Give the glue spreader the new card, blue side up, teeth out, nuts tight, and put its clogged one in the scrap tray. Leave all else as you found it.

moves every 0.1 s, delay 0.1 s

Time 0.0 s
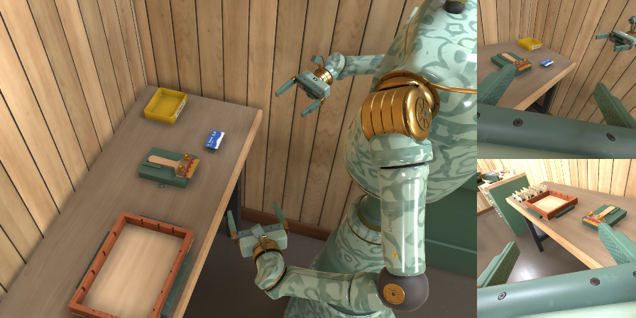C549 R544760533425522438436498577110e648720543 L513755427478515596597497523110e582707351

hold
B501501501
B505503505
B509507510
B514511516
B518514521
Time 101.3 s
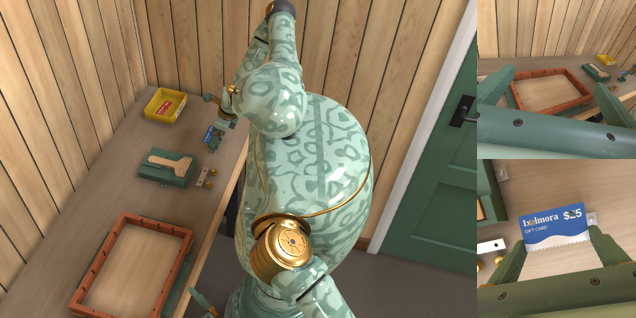C549 R482807538470595509528500596085e535702568 L466755360437515576576497564110e573736311

R480500455
R480500454
R481500454
R481501457500500501500
R485503467
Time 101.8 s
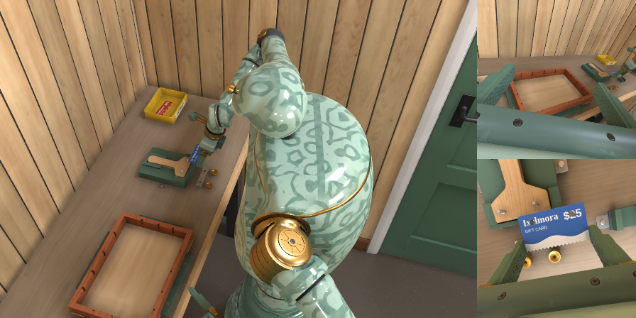C549 R472807514470595508528500596085e527731566 L466755360437515576576497564110e573736311

R491506479
R496505490
R499501497
hold
R500500500
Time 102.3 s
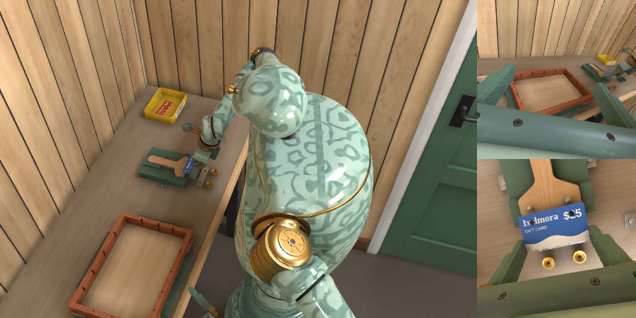C549 R469809508470595509528500596085e524740563 L466755360437515576576497564110e573736311

R499500500
R495500501
R491500503
R490500503
R491501503
R495501501
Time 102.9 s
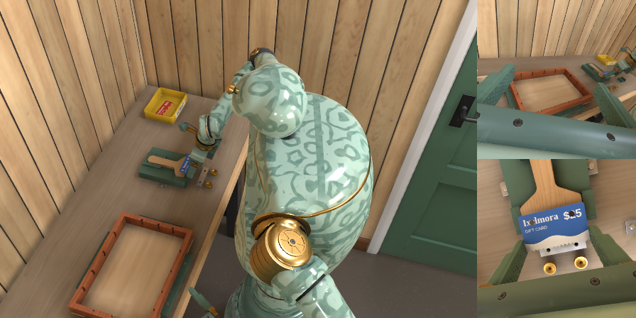C549 R465809509470595509528500596085e523740562 L466755360437515576576497564110e573736311

R499502500
R500504500
R500505500
hold
hold
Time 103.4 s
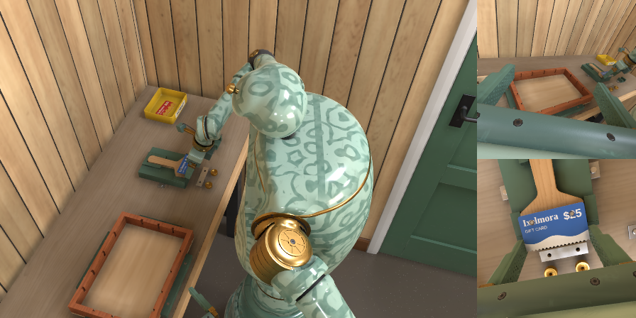C549 R465811509470595509528500596085e522742562 L466755360437515576576497564110e573736311

hold
R501503500
R500506500
R500507500
R500506501500501500517
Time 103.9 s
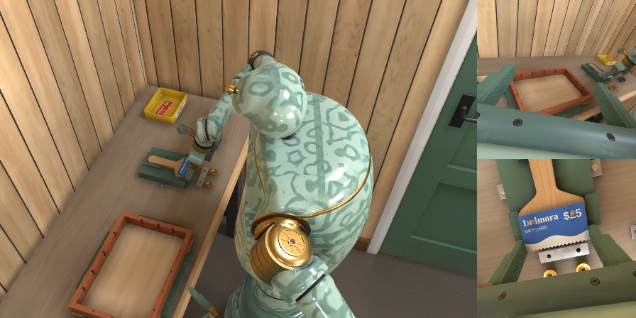C549 R465813509470595509528500596085e523743561 L466755360437515576576497564110e573736311

R500504500
R500501500500500500500
hold
hold
hold
R510500497500499499500
